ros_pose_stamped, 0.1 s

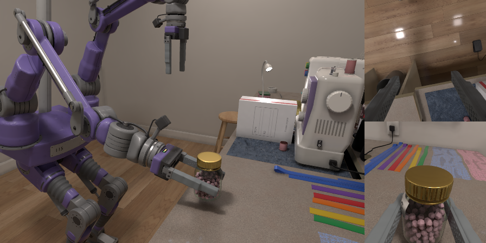R 738 -316 817, 96 5 -26, 5 -100 0, 58. L 485 30 1005, 0 0 -100, 12 99 0, 80. Camera 850 -779 1107, -36 88 -31, 92 39 2
right_pose: {position: {x: 0.7375, y: -0.3159, z: 0.8168}, orientation: {x: -0.793, y: -0.021, z: -0.609, w: 0.017}}
right_gripper: {position: 0.0581}
left_pose: {position: {x: 0.4849, y: 0.0303, z: 1.0049}, orientation: {x: -0.061, y: -0.998, z: 0.000, w: 0.000}}
left_gripper: {position: 0.0800}

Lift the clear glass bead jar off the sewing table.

right_pose: {position: {x: 0.7004, y: -0.2922, z: 0.8177}, orientation: {x: -0.792, y: -0.033, z: -0.608, w: 0.026}}
right_gripper: {position: 0.0483}
left_pose: {position: {x: 0.4868, y: 0.0012, z: 0.9932}, orientation: {x: -0.245, y: -0.969, z: 0.004, w: 0.001}}
